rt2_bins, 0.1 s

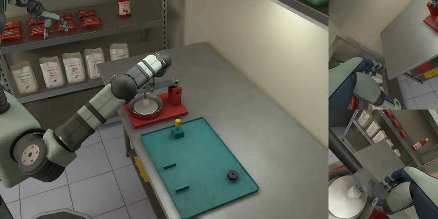R 621 -37 143, -2 1 -100, 33 94 0, 24, tips 13 20 104, 17 57 105, 3 57 105, -10 57 101. L 429 343 320, 0 0 -100, -100 0 0, 81, tips 13 10 103, 18 -89 104, 3 -89 105, -11 -90 102. Base. Camera -75 -874 915, 53 57 -64, 73 -68 -1

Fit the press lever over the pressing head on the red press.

0 128 128 128 129 128 129 226 128 128 128 128 128 128 128 128 128 128 128 128 128 128 128 128 128 128 0 128 128 128 128 128 128 128 128 128 128 128 128 128 128 128
